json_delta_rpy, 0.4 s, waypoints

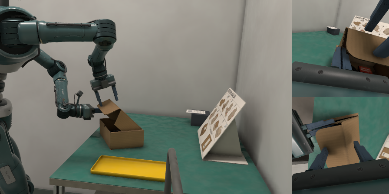R 476 -53 948, 33 -3 -94, 94 -10 33, 71. L 486 5 887, 100 -9 -3, -9 -100 2, 2. Base. Camera -43 -1393 1251, 47 86 -19, 88 -46 6

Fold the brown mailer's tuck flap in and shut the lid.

{"right": {"position": {"x": -0.1, "y": -0.6, "z": -7.0}, "rotation": {"roll": 0.0, "pitch": -0.3, "yaw": -0.1}}, "left": {"position": {"x": 1.9, "y": 0.2, "z": 3.0}, "rotation": {"roll": -0.1, "pitch": -0.2, "yaw": 0.4}, "grip": 0.00}, "base": {"forward": -0.1, "left": 0.0, "turn_left": 0.0}}
